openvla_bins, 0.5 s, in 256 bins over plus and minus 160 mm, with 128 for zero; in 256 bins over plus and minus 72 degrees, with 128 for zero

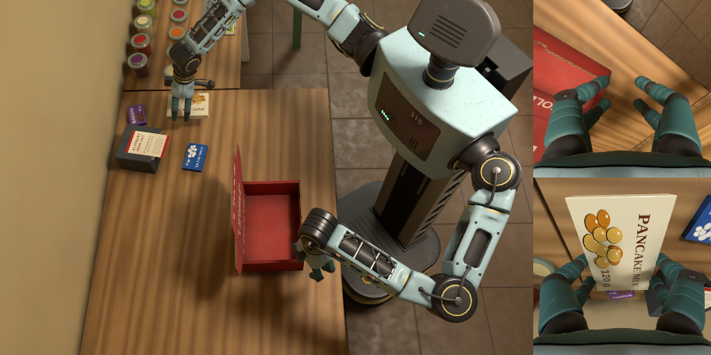R -262 -225 1537, -19 46 87, 2 89 -46, 79, tips 19 -48 131, 19 48 131, -19 48 132, -19 -47 131. L 114 212 1242, 3 47 88, 55 73 -41, 32, tips 18 24 131, 19 -24 131, -19 -24 131, -19 25 131. Base. Camera 2184, -3 -46 -89

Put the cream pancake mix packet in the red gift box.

190 129 99 128 128 128 147 128 128 128 128 128 128 128 128 128 128 128 128 128 128 128 128 128 128 74 128 128 128 128 128 128 128 128 128 128 128 128 128 128 128
